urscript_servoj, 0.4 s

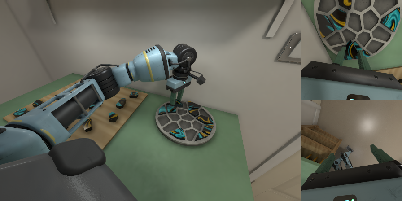R joints 72 115 -31 129 -68 87 -126, 307 -459 142, 0 0 -100, -50 -87 0, 110. L joints 116 34 -71 76 -99 105 -60, 616 244 83, -1 0 -100, -99 17 1, 38. Torso joints 329. Base. Head 40 38. Camera 205 56 422, 60 51 -61, 64 -77 0
servoj([1.2570, 2.0093, -0.5324, 2.2584, -1.1788, 1.5182, -2.2016]) # right
rq_move(0) # right
servoj([2.0303, 0.5877, -1.2320, 1.3179, -1.7235, 1.8243, -1.0411]) # left
rq_move(168) # left
set_torso([0.329])
set_base([0.000, 0.000, 0.0000])
set_head([0.6996, 0.6621])

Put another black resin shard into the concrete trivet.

servoj([1.2581, 2.0097, -0.5332, 2.2588, -1.1777, 1.5173, -2.2020]) # right
servoj([2.0941, 0.2551, -1.2866, 0.9191, -1.7711, 1.7633, -1.3691]) # left
rq_move(191) # left
set_base([0.000, 0.000, 0.0001])
